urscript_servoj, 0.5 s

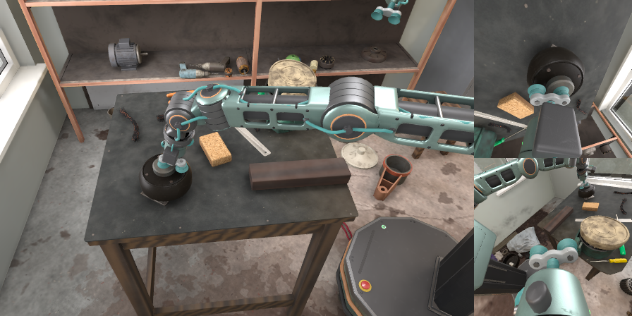R joints 143 57 41 122 7 -37 96, 455 -139 1124, 4 86 -50, 100 -5 -2, 40. L joints 95 17 2 23 6 -57 84, 778 458 891, 26 7 -96, 92 27 27, 0. Torso joints 644. Camera 356 885 1530, 33 -61 -72, -87 -50 2
servoj([2.5025, 0.9894, 0.7109, 2.1366, 0.1221, -0.6385, 1.6830]) # right
rq_move(0) # right
servoj([1.6659, 0.2898, 0.0352, 0.3938, 0.1024, -0.9935, 1.4704]) # left
rq_move(255) # left
set_torso([0.644])

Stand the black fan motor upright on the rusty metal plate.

servoj([2.5074, 0.9954, 0.7088, 2.1421, 0.1250, -0.6377, 1.6806]) # right
servoj([1.6663, 0.2877, 0.0349, 0.4130, 0.1084, -0.9793, 1.4675]) # left
